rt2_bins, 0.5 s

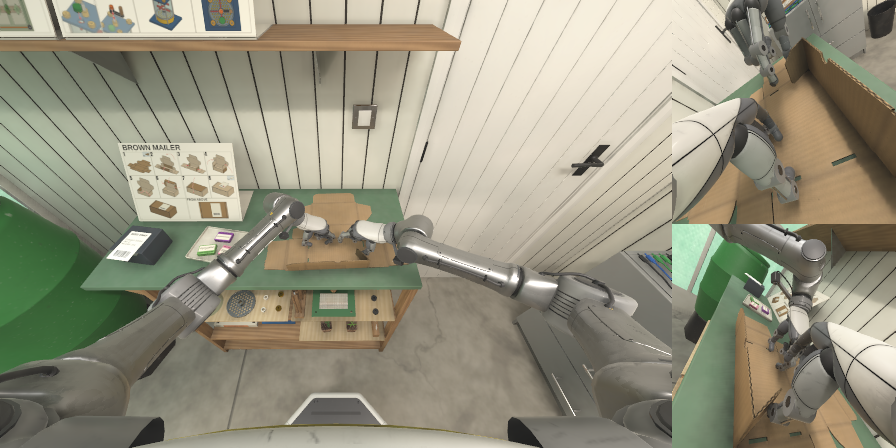R 594 -53 65, 16 34 -93, 38 85 38, 47, tips 12 8 133, 16 93 135, 6 47 80, -11 44 71. L 648 64 7, 1 0 -100, -18 98 0, 28, tips 15 -20 123, 17 -80 124, 6 -47 80, -11 -44 71. Base. Head 0 48. Camera 130 -1 696, 67 0 -74, 0 -100 0

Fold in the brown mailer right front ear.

0 105 146 125 127 127 158 147 128 128 128 128 128 128 128 128 128 128 128 128 128 128 128 128 128 128 165 129 128 128 128 128 128 128 128 128 128 128 128 128 128 128 128 128
